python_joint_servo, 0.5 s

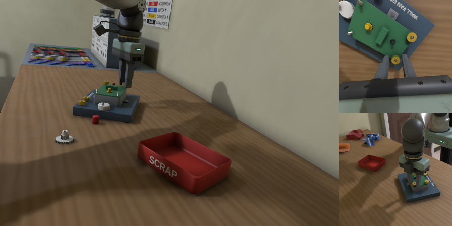R joints -31 69 2 33 -2 79 19, 663 378 71, 0 0 -100, -23 97 0, 27. Torso joints 452. Camera 449 -385 256, 42 85 -32, 91 -40 14
arm.servo_j([-0.537, 1.196, 0.038, 0.568, -0.040, 1.376, 0.329])
arm.gripper.move(0.027)
torso.move(0.452)

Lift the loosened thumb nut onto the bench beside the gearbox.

arm.servo_j([-0.580, 1.200, -0.120, 0.562, 0.111, 1.386, 1.461])
